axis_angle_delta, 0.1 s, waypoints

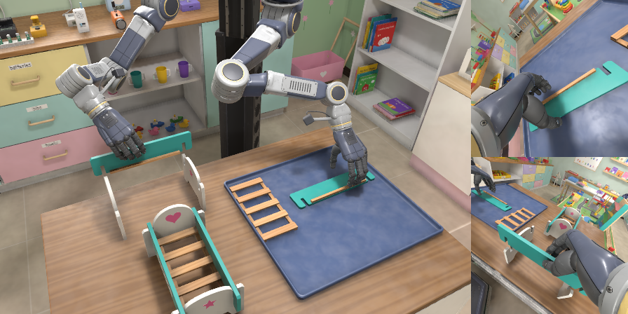R 562 -34 952, -25 25 -94, 53 85 8, 4, tips 15 36 124, 20 57 125, 4 54 125, -13 50 122, -28 52 109. L 323 496 833, 0 0 -100, -66 -75 0, 70, tips 15 -4 125, 21 -89 125, 4 -89 125, -12 -90 122, -27 -90 109. Base. Camera 1225 517 1609, -71 -29 -64, -37 93 -1

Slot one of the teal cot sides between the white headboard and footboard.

right position: 0.3 0.3 -1.4; rotation: 0.48 -0.75 0.46 0.2; gripper: 0.0; thumb: -0.2 1.6 -0.6; index: 0.0 -0.8 -0.3; middle: 0.0 -0.6 -0.3; ring: 0.0 -0.2 -0.1
left position: 0.0 0.0 0.1; rotation: -0.85 0.51 0.13 0.4; gripper: 7.1; thumb: 0.1 0.1 0.0; index: 0.0 0.0 0.0; middle: 0.0 -0.1 0.0; ring: 0.0 0.0 0.0; little: 0.0 -0.1 0.0
base: -0.1 0.0 0.0
